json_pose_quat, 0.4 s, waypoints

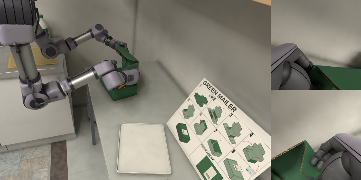R 503 -95 177, 30 87 -38, 94 -33 -1, 25, tips 15 28 124, 22 68 125, 5 67 125, -12 42 60, -27 38 55. L 567 77 177, -3 -87 -50, -100 3 1, 1, tips 14 -31 123, 20 -47 125, 5 -47 124, -12 -43 56, -28 -40 51. Base. Camera 51 -904 722, 43 69 -59, 87 -49 7
{"right": {"position": [0.503, -0.095, 0.177], "rotation": [0.325, -0.678, -0.479, -0.453], "gripper": 0.025, "thumb": [0.015, 0.028, 0.124], "index": [0.022, 0.068, 0.125], "middle": [0.005, 0.067, 0.125], "ring": [-0.012, 0.042, 0.060], "little": [-0.027, 0.038, 0.055]}, "left": {"position": [0.567, 0.077, 0.177], "rotation": [0.363, 0.604, -0.621, 0.344], "gripper": 0.001, "thumb": [0.014, -0.031, 0.123], "index": [0.020, -0.047, 0.125], "middle": [0.005, -0.047, 0.124], "ring": [-0.012, -0.043, 0.056], "little": [-0.028, -0.040, 0.051]}, "base": [0.000, 0.000, 0.000]}

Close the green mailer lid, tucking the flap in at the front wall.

{"right": {"position": [0.502, -0.090, 0.177], "rotation": [0.346, -0.654, -0.511, -0.437], "gripper": 0.029, "thumb": [0.015, 0.026, 0.125], "index": [0.022, 0.071, 0.124], "middle": [0.005, 0.068, 0.126], "ring": [-0.012, 0.041, 0.065], "little": [-0.027, 0.037, 0.059]}, "left": {"position": [0.566, 0.076, 0.176], "gripper": 0.000, "thumb": [0.019, -0.067, 0.107], "index": [0.019, -0.028, 0.115], "middle": [0.005, -0.030, 0.113], "little": [-0.027, -0.040, 0.051]}}
